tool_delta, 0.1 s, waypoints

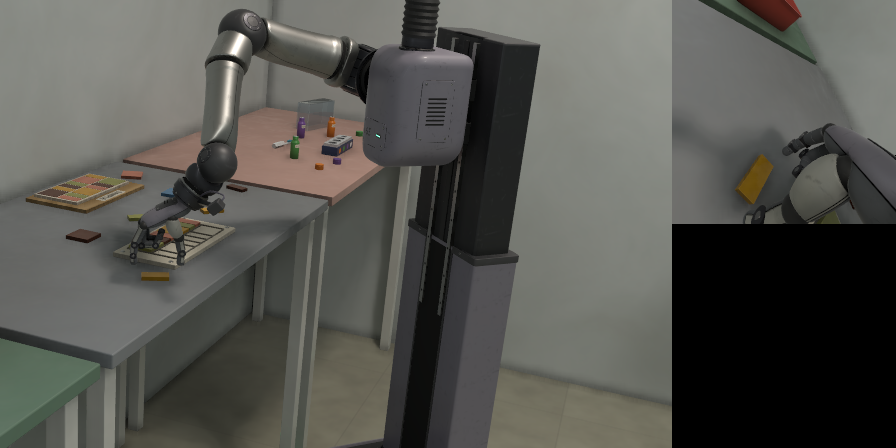R -264 570 1508, 0 100 1, -99 0 -17, 46, tips 12 -1 105, 13 79 105, 5 37 62, -8 34 55. Base. Camera 605, 3 30 95, 100 -9 0

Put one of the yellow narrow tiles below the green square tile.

R504502508500502497499t500500500i500500500m500500500r500500500 B499500500
